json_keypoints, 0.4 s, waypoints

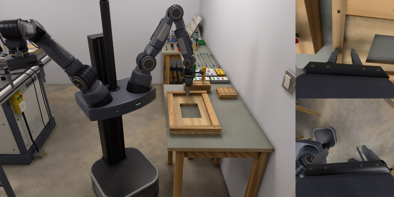R 205 -485 401, 0 0 -100, 0 -100 0, 110. L 189 453 60, -1 1 -100, 82 -58 -1, 40. Base. Camera 1216 -540 810, -73 47 -49, 55 83 -2
{"right": {"points": [204.8, -484.9, 521.3, 204.7, -419.8, 401.3, 204.7, -549.8, 401.2]}, "left": {"points": [189.3, 451.8, 179.9, 213.0, 435.8, 59.6, 164.3, 470.2, 60.3]}, "base": [0.0, 0.0, 0.000]}

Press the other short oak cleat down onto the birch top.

{"right": {"points": [204.5, -485.2, 520.9, 204.5, -420.2, 401.0, 204.5, -550.2, 400.9]}, "left": {"points": [187.6, 450.8, 160.4, 212.3, 433.9, 40.4, 163.1, 468.6, 40.4]}, "base": [0.0, -0.1, 0.000]}
